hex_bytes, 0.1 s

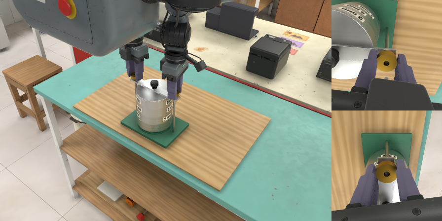R 36 588 792, 0 100 0, -44 0 -90, 30. L -100 587 894, 0 100 0, -74 0 68, 30. Base. Camera 791, 1 64 77, 100 -1 0

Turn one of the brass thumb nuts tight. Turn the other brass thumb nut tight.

8008008008007FEAABFF88008008007FC7FDAAEFF8800800800
